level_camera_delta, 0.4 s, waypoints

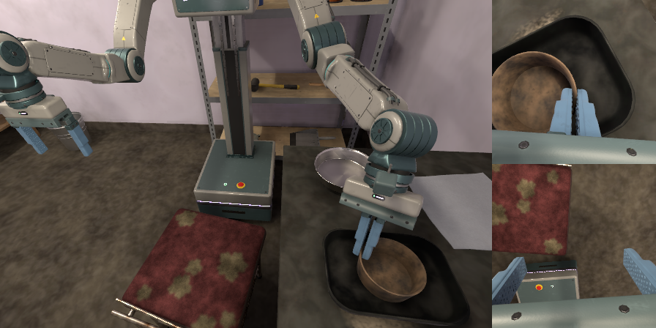R -442 313 435, 0 100 0, -99 0 14, 110. L 186 407 216, -21 87 -44, -78 12 61, 5. Camera 1239, -4 66 75, 100 6 0

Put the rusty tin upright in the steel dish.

R500500500 L500463507500500500495
